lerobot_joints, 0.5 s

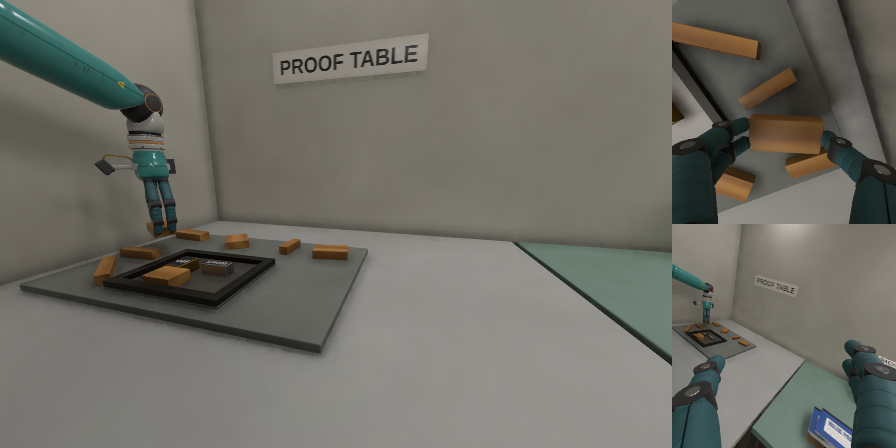R joints 17 62 36 131 116 -57 59, 355 -231 1268, 52 85 -7, 82 -47 33, 126, tips 0 -75 146, 12 74 147, -12 74 147. L joints 79 113 -99 73 -62 73 60, 269 707 972, 0 -2 -100, 0 100 -2, 75, tips 0 48 145, 12 -44 146, -12 -44 147. Torso joints 486. Base. Head 46 13. Camera 173 67 1095, 68 70 -23, 72 -70 0
{"right_j1.pos": 16.7, "right_j2.pos": 61.9, "right_j3.pos": 35.7, "right_j4.pos": 131.3, "right_j5.pos": 115.9, "right_j6.pos": -57.4, "right_j7.pos": 58.9, "right_grip.pos": 100, "right_thumb_x.pos": 0.0, "right_thumb_y.pos": -74.9, "right_thumb_z.pos": 145.6, "right_index_x.pos": 11.5, "right_index_y.pos": 73.6, "right_index_z.pos": 146.7, "right_middle_x.pos": -11.5, "right_middle_y.pos": 73.6, "right_middle_z.pos": 146.7, "left_j1.pos": 78.5, "left_j2.pos": 112.8, "left_j3.pos": -99.2, "left_j4.pos": 72.9, "left_j5.pos": -62.0, "left_j6.pos": 72.8, "left_j7.pos": 60.4, "left_grip.pos": 59, "left_thumb_x.pos": 0.0, "left_thumb_y.pos": 47.9, "left_thumb_z.pos": 145.4, "left_index_x.pos": 11.5, "left_index_y.pos": -44.0, "left_index_z.pos": 146.5, "left_middle_x.pos": -11.5, "left_middle_y.pos": -43.8, "left_middle_z.pos": 146.5, "t1.pos": 486.1, "forward.pos": 0.0, "left.pos": 0.0, "turn_left.pos": 0.0, "pan.pos": 45.9, "tilt.pos": 13.4}

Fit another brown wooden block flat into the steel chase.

{"right_j1.pos": 16.7, "right_j2.pos": 62.0, "right_j3.pos": 35.6, "right_j4.pos": 131.3, "right_j5.pos": 115.9, "right_j6.pos": -57.3, "right_j7.pos": 58.9, "right_grip.pos": 100, "right_thumb_x.pos": 0.0, "right_thumb_y.pos": -74.9, "right_thumb_z.pos": 145.6, "right_index_x.pos": 11.5, "right_index_y.pos": 73.6, "right_index_z.pos": 146.8, "right_middle_x.pos": -11.5, "right_middle_y.pos": 73.6, "right_middle_z.pos": 146.8, "left_j1.pos": 78.6, "left_j2.pos": 117.1, "left_j3.pos": -97.3, "left_j4.pos": 83.6, "left_j5.pos": -65.3, "left_j6.pos": 71.8, "left_j7.pos": 56.5, "left_grip.pos": 48, "left_thumb_x.pos": 0.0, "left_thumb_y.pos": 36.9, "left_thumb_z.pos": 144.8, "left_index_x.pos": 11.5, "left_index_y.pos": -35.7, "left_index_z.pos": 145.8, "left_middle_x.pos": -11.5, "left_middle_y.pos": -35.6, "left_middle_z.pos": 145.9, "t1.pos": 486.1, "forward.pos": 0.1, "left.pos": 0.1, "turn_left.pos": 0.0, "pan.pos": 45.9, "tilt.pos": 13.4}
